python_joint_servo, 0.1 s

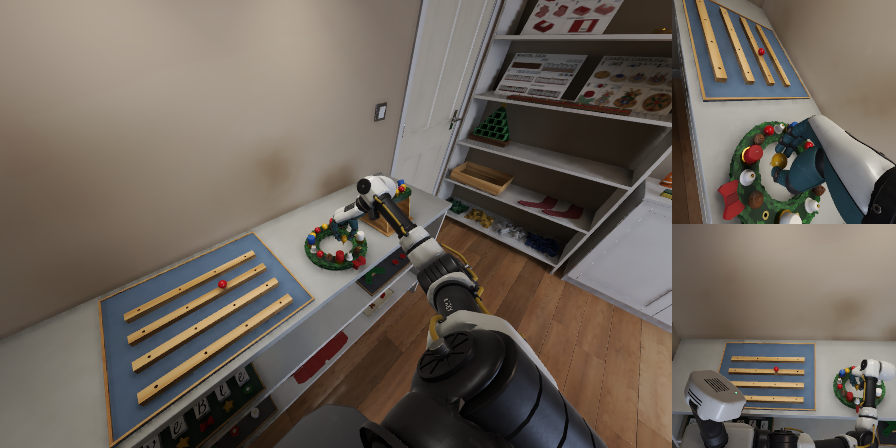R joints 27 52 81 76 -84 -45, 490 -484 939, 0 0 -100, 75 66 0, 19, tips 15 28 124, 24 61 125, 6 62 125, -10 43 56, -22 41 51. Torso joints 359. Base. Camera 71 -64 1473, 58 -52 -63, -66 -75 2
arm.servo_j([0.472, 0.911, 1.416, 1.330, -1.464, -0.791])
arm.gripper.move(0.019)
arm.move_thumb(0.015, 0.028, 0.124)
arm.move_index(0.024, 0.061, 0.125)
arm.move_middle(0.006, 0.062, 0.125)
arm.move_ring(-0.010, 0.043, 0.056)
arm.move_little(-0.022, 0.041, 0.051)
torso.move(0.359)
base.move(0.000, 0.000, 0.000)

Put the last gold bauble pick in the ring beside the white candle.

arm.servo_j([0.560, 0.938, 1.198, 1.344, -1.488, -0.947])
arm.gripper.move(0.004)
arm.move_thumb(0.015, 0.044, 0.119)
arm.move_index(0.023, 0.055, 0.123)
arm.move_middle(0.006, 0.054, 0.121)
arm.move_little(-0.021, 0.041, 0.051)
